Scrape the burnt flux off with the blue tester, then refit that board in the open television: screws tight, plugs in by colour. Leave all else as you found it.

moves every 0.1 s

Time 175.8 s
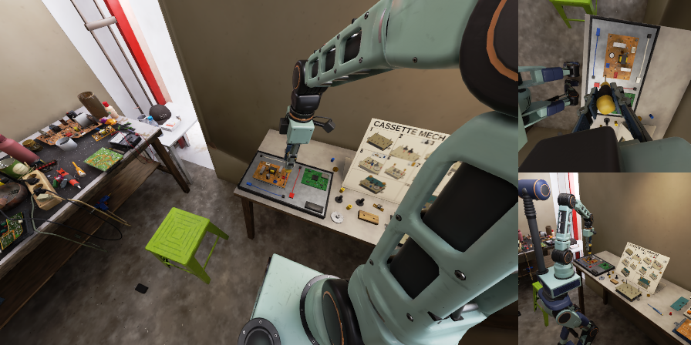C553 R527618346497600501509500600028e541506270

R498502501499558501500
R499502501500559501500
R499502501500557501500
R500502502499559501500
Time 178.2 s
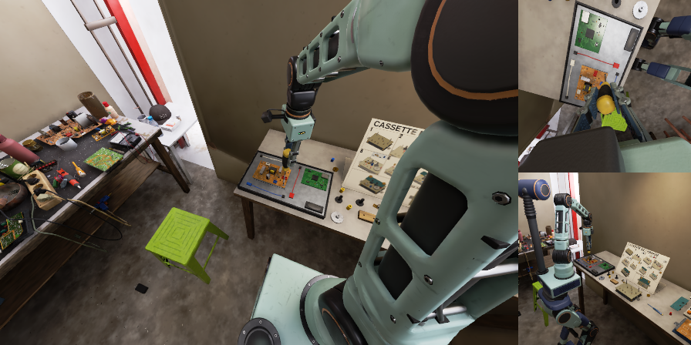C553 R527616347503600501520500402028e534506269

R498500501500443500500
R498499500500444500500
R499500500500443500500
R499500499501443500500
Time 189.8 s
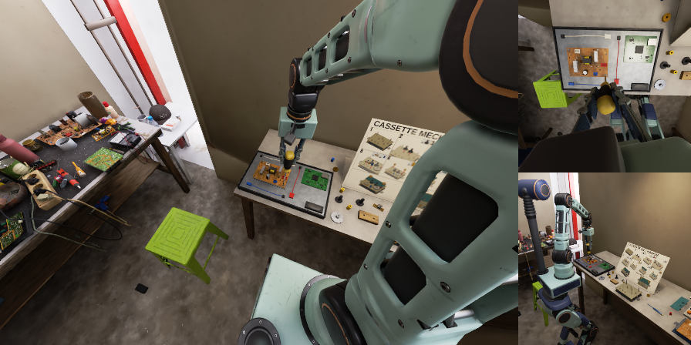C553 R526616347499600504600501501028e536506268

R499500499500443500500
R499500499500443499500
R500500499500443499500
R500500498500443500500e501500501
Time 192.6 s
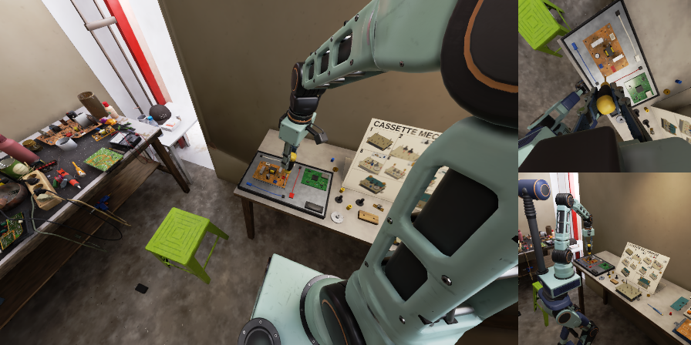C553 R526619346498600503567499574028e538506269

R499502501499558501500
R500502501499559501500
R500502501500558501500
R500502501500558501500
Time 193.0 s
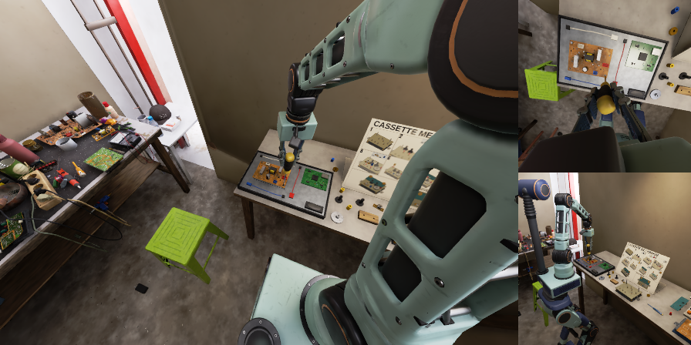C553 R526619347501600504600499498028e536506269

R500502501500558501500
R501502501500558502500
R501502501500558502500e491502503
R501502501500559501500
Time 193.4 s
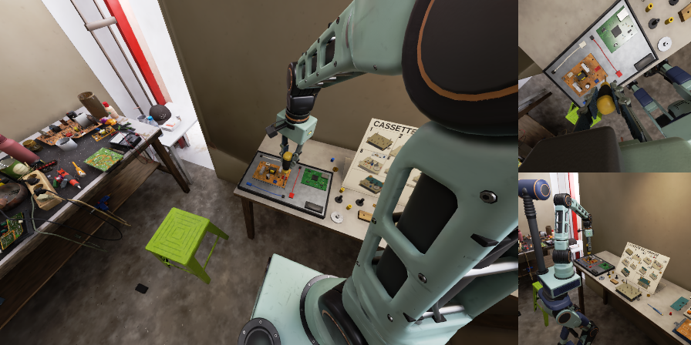C553 R527619347502600502564500423028e533506270

R500502500500558501500
R501502500500558501500
R501502500500554501500
R501502500500535500500
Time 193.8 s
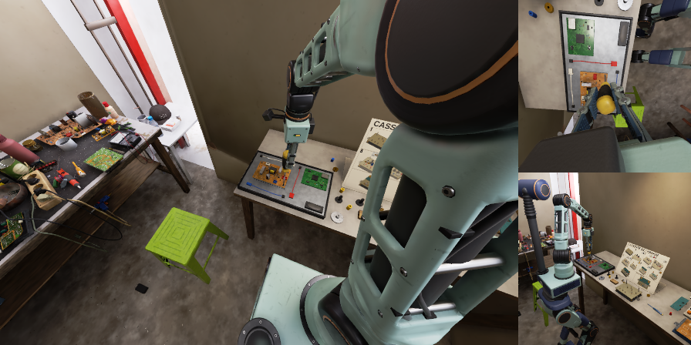C553 R528619347503600499490500400028e530507271

R500502500501513500500
hold
hold
R500497500
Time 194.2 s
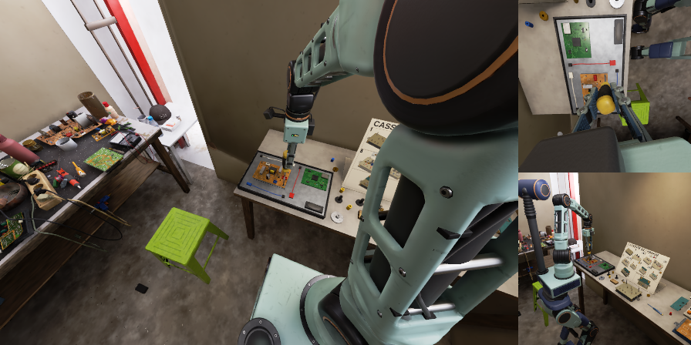C553 R528619347503600499485500401028e529507271

R499493500501496500500
R499493500501476500500
R499497500500455500500
R499500501500446500500
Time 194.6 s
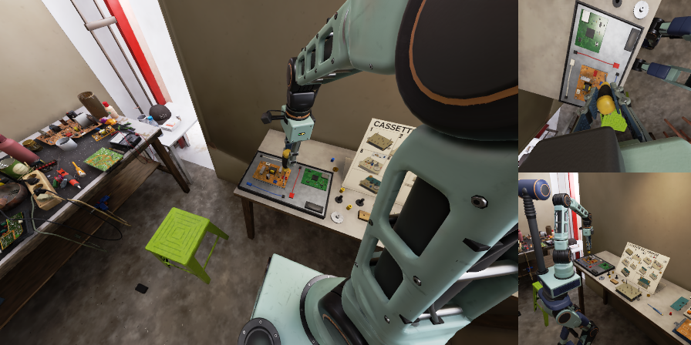C553 R527617347503600501531501405028e531506269

R499500501500444500500
R499500500500444500500
R498500499500443500500
R499499499500442500500
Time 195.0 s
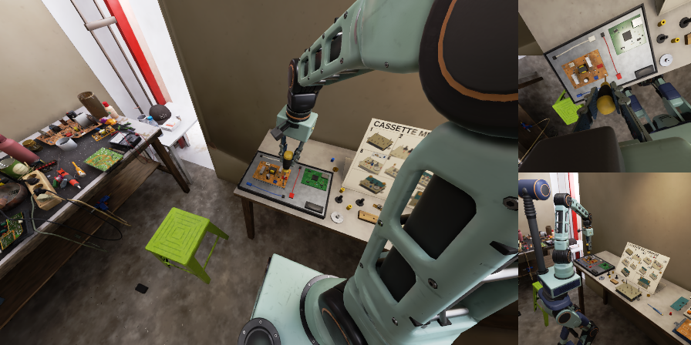C553 R527617347501600503591501460028e534506268

R499499499501444499500
R500500498501443500500
R500500498500442500500
R500500499500442499500
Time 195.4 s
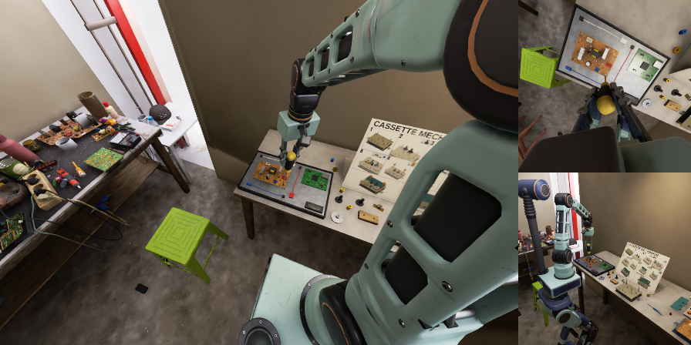C553 R526617346498600503594501533028e537506268

R500500499500443499500e500501501
R500500498500443500500
R500500499500442500500
R502500499501444500500
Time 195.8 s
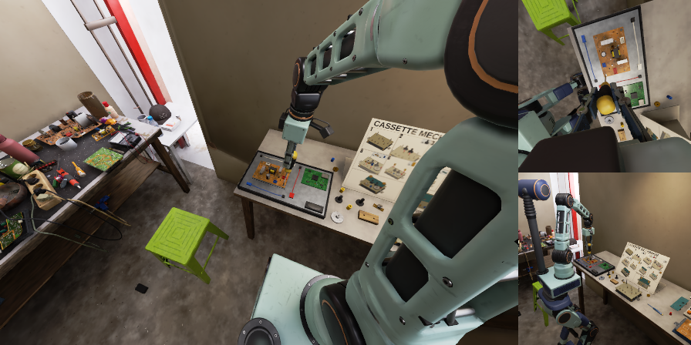C553 R527617346497600501527500596028e538506268

R502500499501443500500
R501499499501443500500
R501500500500443499500
R501500501500443499500
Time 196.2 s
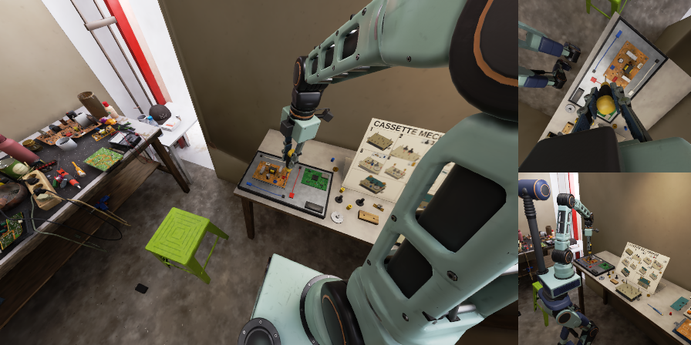C553 R527617346497600498445500583028e539506270

R501500501501444500500
R501499500501443500500
R501500500501446500500
R501503501500466500500
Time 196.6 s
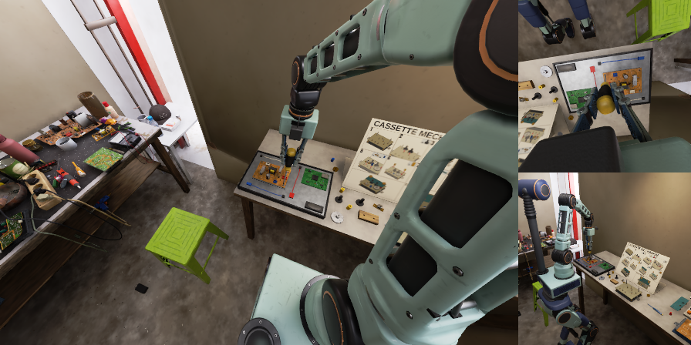C553 R528617346499600497402499519028e541506271

R501506501500488500500
R500506500500498500500
R500504499500503500500
R499502499500522500500
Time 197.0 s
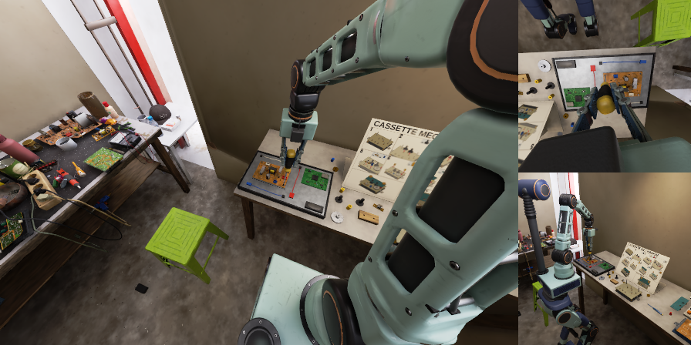C553 R528619346499600497402500520028e541507272

R499502499500542500500
R499502499499551500500
R499502500499552501500e493499498
R499502500499554501500
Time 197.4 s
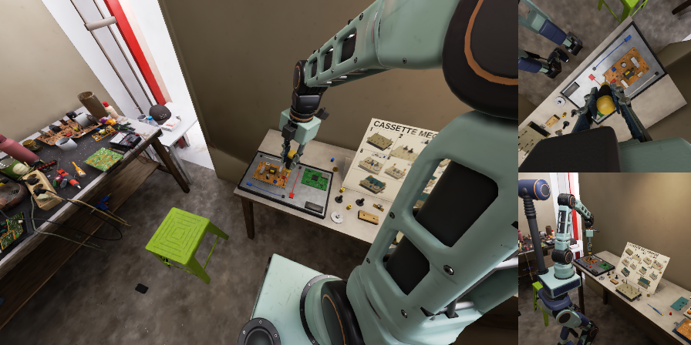C553 R527619346497600499442499581028e540507271

R498502499499553500500
R498502500499553500500
R499502500499553500500
R499502500499554501500
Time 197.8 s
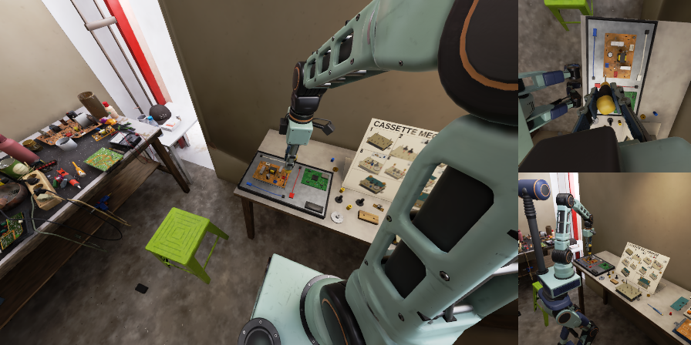C553 R527619346497600501515499599028e538506270

R499502500499554501500
R499502500499554501500
R499502501499553501500
R499502501499553501500
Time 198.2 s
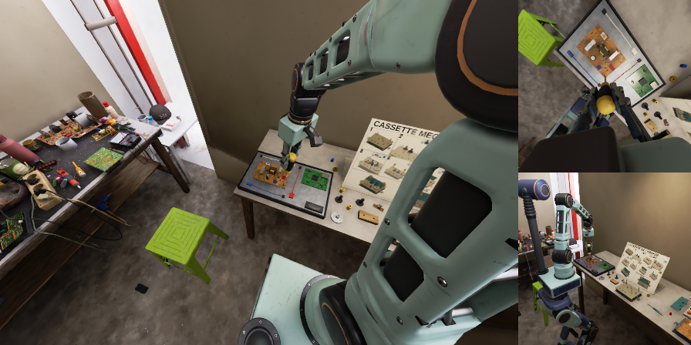C553 R527619346498600503581500559028e536506269

R499502501499554501500
R499502501499554501500
R500502501500551501500
R499502500500532501500
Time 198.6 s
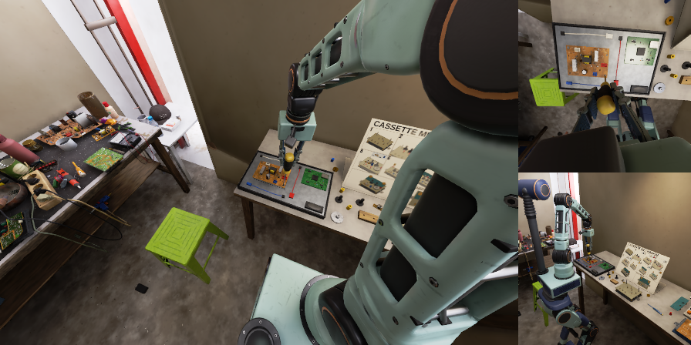C553 R527619347501600504600500490028e535506269

R499502500500512501500
hold
hold
R500502501500522501500
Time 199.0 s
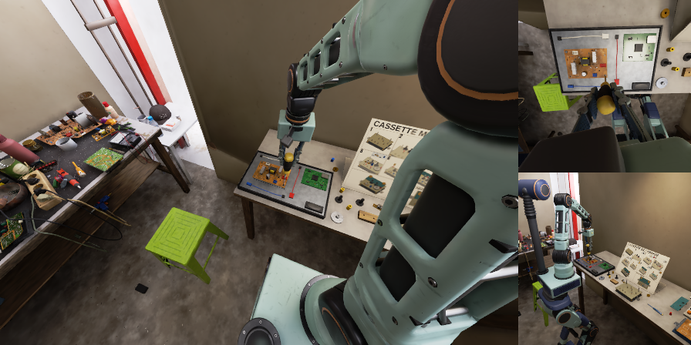C553 R527619347501600504598500482028e534506269

R501502502500544501500
R501502501500553501500
R501502501500555501500e490502502
R501502500500555501500
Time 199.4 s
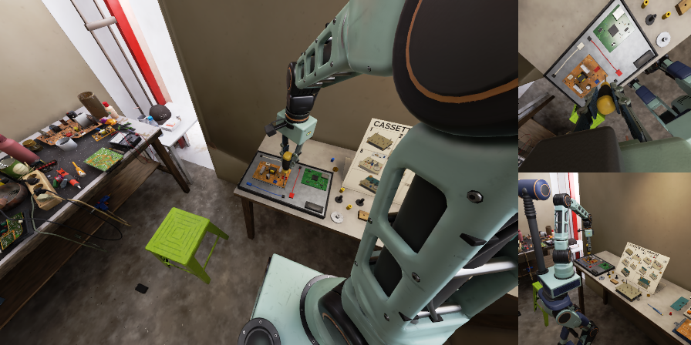C553 R527619347502600502559500419028e531507270

R501503500500554501500
R501503500500554501500
R501503500500552500500
R500503500500534500500
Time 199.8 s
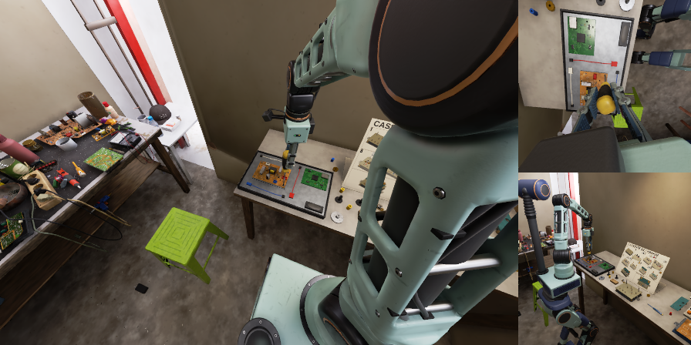C553 R528619347503600499493500400028e529507271

hold
R500503500501506500500
hold
hold
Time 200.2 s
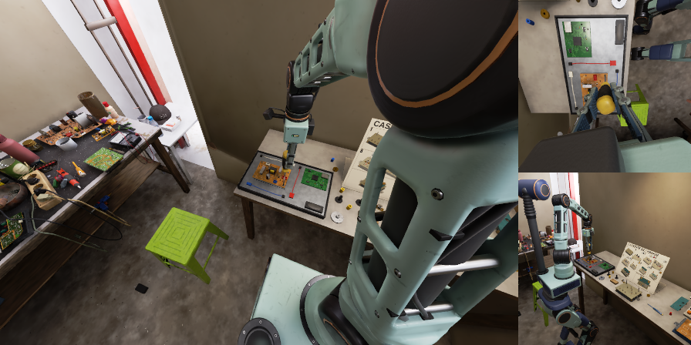C553 R528619347503600500488500401028e528507271

R501503500500519500500
R501503500500534500500
R501503500500540500500
R501503499500539500500
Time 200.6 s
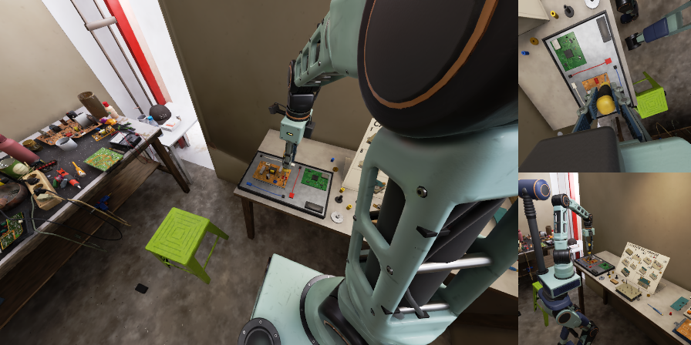C553 R528619347502600498449500414028e527508271

R500503500501526500500
R500503500501513500500
hold
hold
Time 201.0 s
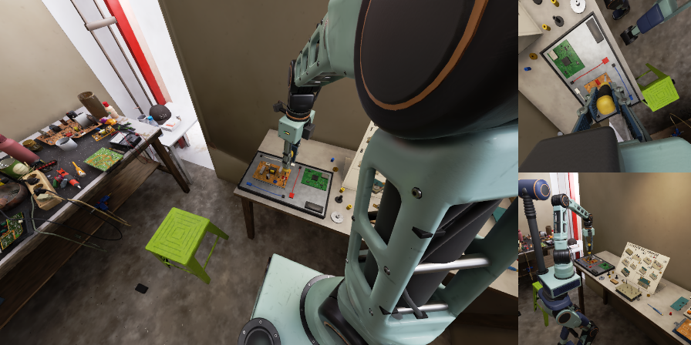C553 R528619347502600498438500421028e526508271

R501503500500514500500
R501503500500521500500
R500502500500513500500
R500500500500501500500
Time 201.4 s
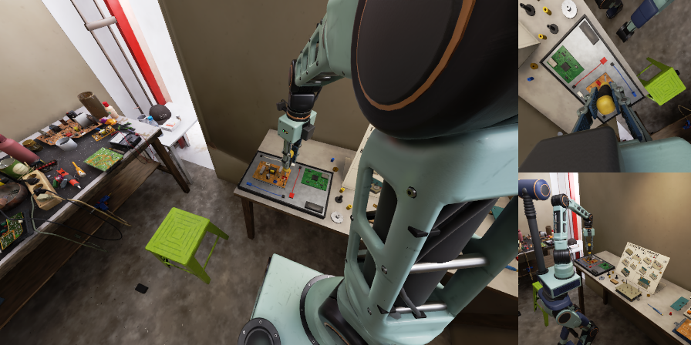C553 R528619347502600498428500430028e526508271

R500492500500495500500
R503483501501493500500
R513477502501497500500
R526475504502503499500
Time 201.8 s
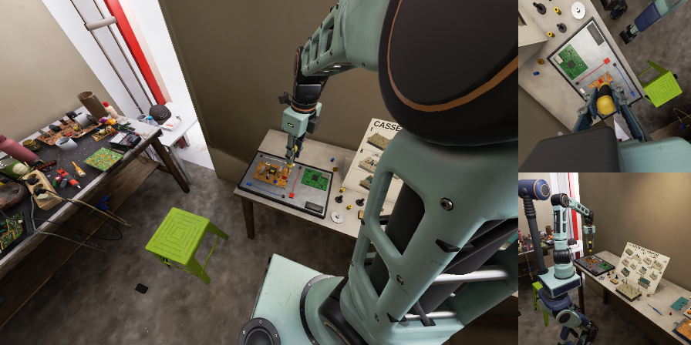C553 R530613347502600499433500426028e529507268

R540480506503506499500
R549485507503507499500
R553488507504508500500
R554489506504509499500
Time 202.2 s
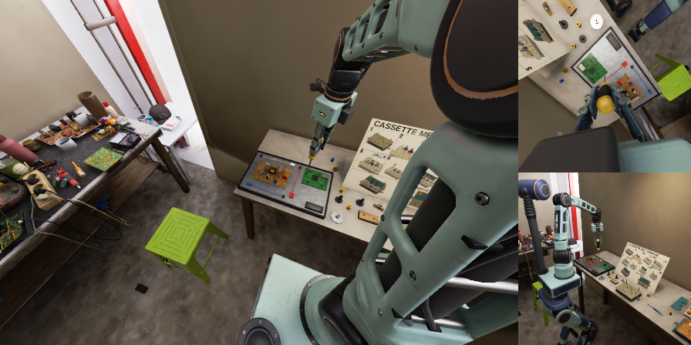C553 R552605350502600504425504435028e534505266

R554490501504509499500
R555491498504509499500
R554493493504508499500
R552495488504508500500
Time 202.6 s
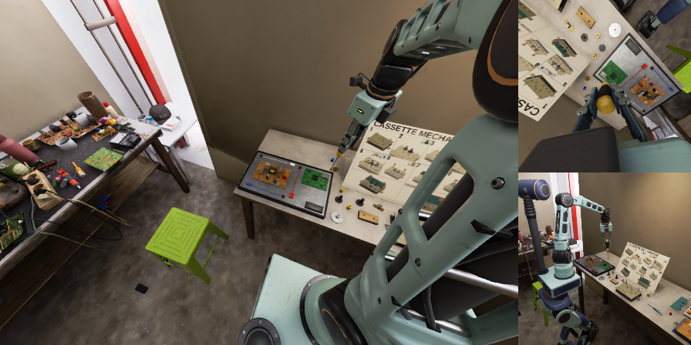C553 R576602348504599509417508445028e539505266

R552497483504508500500e508498495
R551498480504508500500
R550499478504508500500
R550500477504508500500
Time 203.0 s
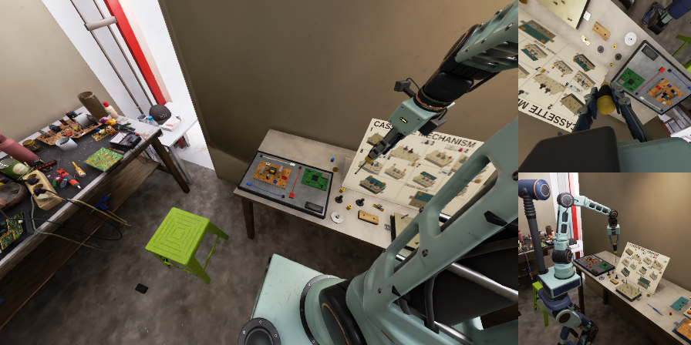C553 R598601340504599515411510456028e543504264

R550500476503508500500
R548500476503508500500
R549500477503508500500
R549500477504508501500
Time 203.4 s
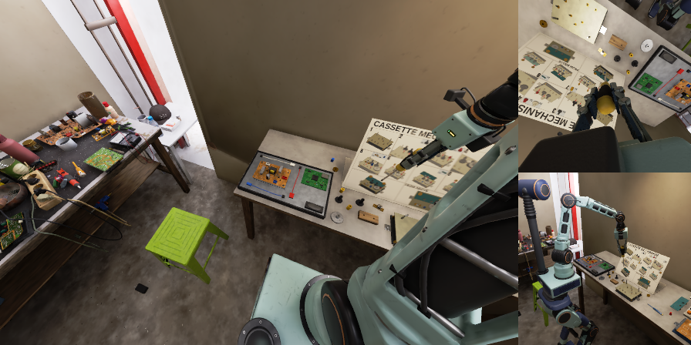C553 R619601330505598520406511468028e548505266

R550500476504508501500
R550500476504508500500
R549500477504508500500
R550500476503508500500
